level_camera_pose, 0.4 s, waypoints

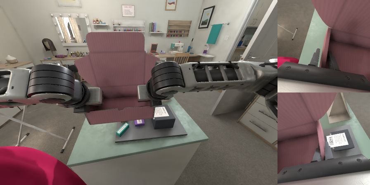R 43 238 327, -9 74 67, 99 0 14, 9. L -180 236 294, -10 75 66, 99 1 13, 26. Base. Head -8 32. Camera 460, 0 53 85, 100 0 0
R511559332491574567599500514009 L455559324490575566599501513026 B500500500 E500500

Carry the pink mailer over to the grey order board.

R511559332490574567599500514000 L455550324490575566599501514040
